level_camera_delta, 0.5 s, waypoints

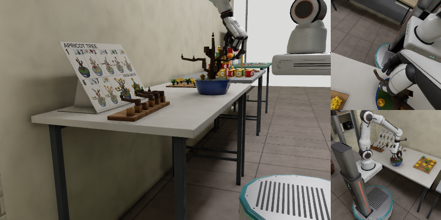R 355 1 1558, -22 91 34, 79 38 -49, 36, tips 21 37 177, 33 95 178, 9 95 178, -15 59 87, -31 56 77. Base. Camera 945, 0 19 98, 100 2 0

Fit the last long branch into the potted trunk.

R483443434498469497501t500499500i500501500m500501500r500500505l500500506 B500500500
